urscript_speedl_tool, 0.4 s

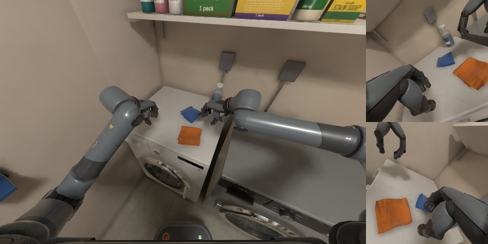R 127 418 431, -9 99 13, -52 -16 84, 42, tips 16 18 124, 26 75 124, 6 76 125, -15 76 121. L -148 404 415, 3 100 9, -30 9 -95, 31, tips 17 -23 124, 26 -71 125, 6 -71 125, -15 -71 121. Base. Head 0 46. Camera 1416, 0 72 70, 100 0 0

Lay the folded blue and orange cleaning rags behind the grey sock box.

speedl(in_tool([-0.004, 0.012, 0.008, 0.03, 0.00, -0.03]), a=5) # right
rq_move(142) # right
set_thumb([0.000, 0.000, 0.000]) # right
set_index([0.000, 0.002, 0.000]) # right
set_middle([0.000, 0.000, 0.000]) # right
set_ring([0.000, 0.002, 0.000]) # right
speedl(in_tool([0.000, 0.000, 0.000, 0.00, 0.00, 0.00]), a=5) # left
rq_move(172) # left
set_thumb([0.000, 0.000, 0.000]) # left
set_index([0.000, 0.000, 0.000]) # left
set_middle([0.000, 0.000, 0.000]) # left
set_ring([0.000, 0.000, 0.000]) # left
set_base([0.000, 0.000, 0.000])
set_head([0.00, 0.00])
